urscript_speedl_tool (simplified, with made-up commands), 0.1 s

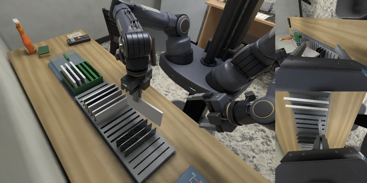R 6 464 405, 2 100 -1, 65 -1 76, 7. L 220 470 344, -45 71 54, 45 70 -55, 103. Base. Camera 1449, 1 73 68, 100 -2 0

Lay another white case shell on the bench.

right: speedl(in_tool([-0.061, 0.103, 0.020, -0.13, -0.14, 1.57]), a=5)
right: rq_move(255)
left: speedl(in_tool([0.000, 0.000, 0.000, 0.00, 0.00, 0.00]), a=5)
left: rq_move(15)
set_base([0.000, 0.000, 0.00])
